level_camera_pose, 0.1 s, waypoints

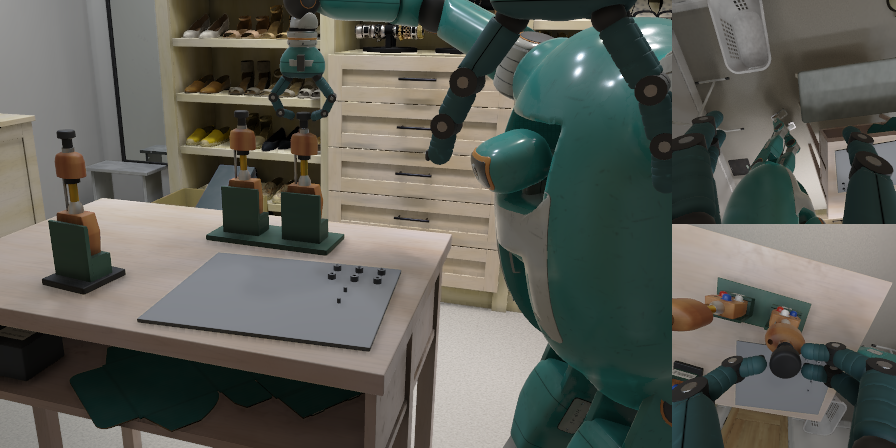R -67 195 1300, 0 100 0, 100 0 -3, 33, tips 0 -26 129, 12 24 130, -12 25 131. L 142 85 417, 1 100 0, -87 1 49, 126, tips 0 75 145, 12 -74 147, -12 -74 147. Base. Camera 466, 0 31 95, 100 0 0
R483549575500600500600500497033t500500500i500500500m500500500 L535521354501600500413501549126t500500500i500500500m500500500 B500500500

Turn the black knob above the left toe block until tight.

R483549575500600500599500515034i500499500 L535521354500600500413500549126
